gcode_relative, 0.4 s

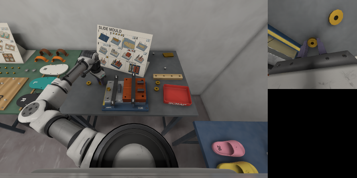R 736 240 5, 0 1 -100, 60 80 0, 31. Base. Head 0 54. Camera 243 0 608, 58 0 -81, 0 -100 0

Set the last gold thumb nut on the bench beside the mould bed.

G91 G1 X-0.4 Y0.3 Z-4.8 A0.2 B-0.2 C-0.2 S44.7
